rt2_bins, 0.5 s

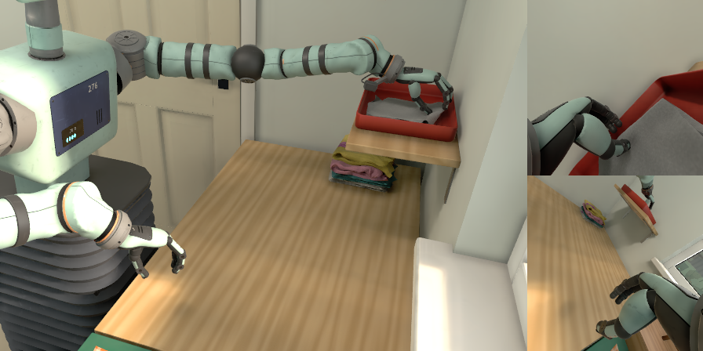R 381 -206 162, 8 6 -99, 81 57 10, 40, tips 12 13 105, 18 66 106, 3 66 105. L 826 282 350, 54 0 -84, -84 0 -54, 21, tips 12 -22 104, 18 -56 105, 3 -56 105. Base. Camera 727 -720 723, -25 82 -52, 95 30 2

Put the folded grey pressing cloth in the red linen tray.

0 128 128 128 128 128 128 129 128 128 128 128 128 128 128 128 128 114 128 165 127 133 128 187 128 128 128 128 128 128 128 128 128 128 128 128
